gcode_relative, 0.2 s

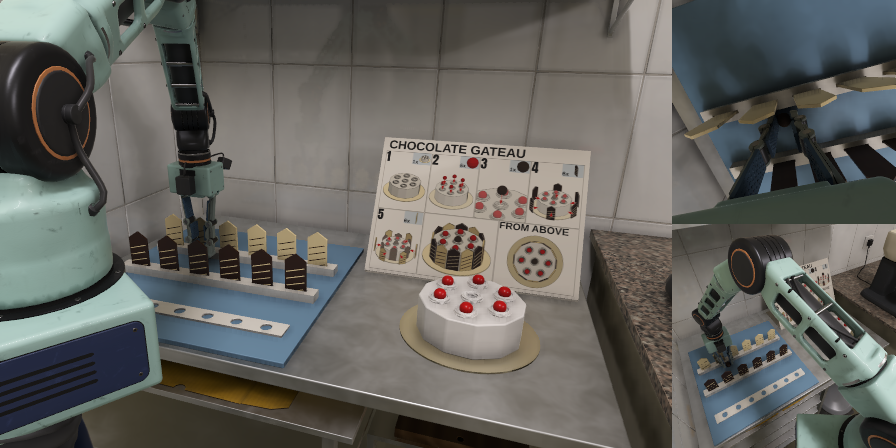R 390 472 846, 1 1 -100, 56 -83 0, 23. Base. Camera -16 -477 1251, 60 73 -33, 78 -63 2

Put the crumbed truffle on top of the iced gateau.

G91 G1 X9.9 Y-19.3 Z22.6 A0.0 B0.0 C0.0 S21.7
